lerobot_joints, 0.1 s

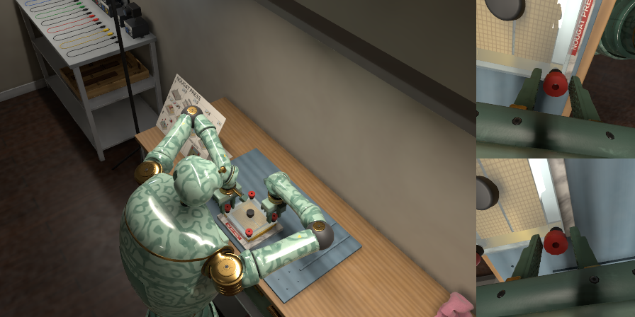R joints 106 18 -102 101 124 -95 21, 448 -37 954, 0 0 -100, 100 0 0, 39. L joints 113 33 -108 136 117 -89 37, 322 110 953, 0 0 -100, -100 0 0, 39. Torso joints 300. Base. Camera -317 -775 2354, 43 55 -71, 80 -59 2
{"right_j1.pos": 106.4, "right_j2.pos": 18.4, "right_j3.pos": -101.8, "right_j4.pos": 101.5, "right_j5.pos": 123.8, "right_j6.pos": -95.0, "right_j7.pos": 20.6, "right_grip.pos": 35, "left_j1.pos": 112.8, "left_j2.pos": 33.1, "left_j3.pos": -107.8, "left_j4.pos": 136.1, "left_j5.pos": 116.8, "left_j6.pos": -88.7, "left_j7.pos": 36.9, "left_grip.pos": 35, "t1.pos": 299.6, "forward.pos": 0.0, "left.pos": 0.0, "turn_left.pos": 0.0}

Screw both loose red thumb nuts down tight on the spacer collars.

{"right_j1.pos": 102.0, "right_j2.pos": 19.0, "right_j3.pos": -96.7, "right_j4.pos": 101.3, "right_j5.pos": 123.0, "right_j6.pos": -100.9, "right_j7.pos": -7.1, "right_grip.pos": 35, "left_j1.pos": 117.0, "left_j2.pos": 31.8, "left_j3.pos": -111.7, "left_j4.pos": 136.1, "left_j5.pos": 116.4, "left_j6.pos": -83.8, "left_j7.pos": 65.4, "left_grip.pos": 35, "t1.pos": 299.7, "forward.pos": 0.0, "left.pos": 0.1, "turn_left.pos": 0.0}
